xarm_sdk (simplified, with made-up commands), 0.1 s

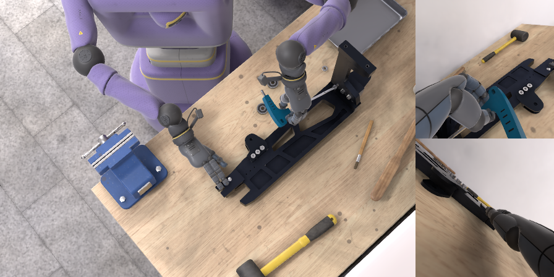R 671 169 -12, 33 25 -91, 73 54 41, 26, tips 51 88 63, 26 130 85, 7 130 85. L 551 386 141, -3 -28 -96, -76 -62 21, 11, tips 17 -25 105, 26 -51 106, 7 -51 106. Camera 1175 323 1672, -33 -9 -94, -4 100 -8
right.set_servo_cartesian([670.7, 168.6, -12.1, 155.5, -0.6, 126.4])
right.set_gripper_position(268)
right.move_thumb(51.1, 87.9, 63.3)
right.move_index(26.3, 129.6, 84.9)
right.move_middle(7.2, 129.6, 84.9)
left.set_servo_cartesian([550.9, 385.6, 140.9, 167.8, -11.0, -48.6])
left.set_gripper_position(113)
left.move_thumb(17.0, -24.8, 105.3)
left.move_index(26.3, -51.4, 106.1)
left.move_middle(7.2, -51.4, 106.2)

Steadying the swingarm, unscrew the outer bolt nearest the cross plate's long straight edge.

right.set_servo_cartesian([669.1, 164.5, -27.2, 159.0, -0.5, 125.8])
right.set_gripper_position(113)
right.move_thumb(51.1, 88.7, 63.5)
right.move_index(23.3, 116.7, 96.8)
right.move_middle(4.2, 116.5, 96.7)
left.set_servo_cartesian([558.8, 386.6, 122.1, 167.8, -5.4, -46.6])
left.set_gripper_position(0)
left.move_thumb(21.6, -60.9, 86.3)
left.move_index(26.3, -26.5, 90.3)
left.move_middle(7.2, -36.6, 98.3)
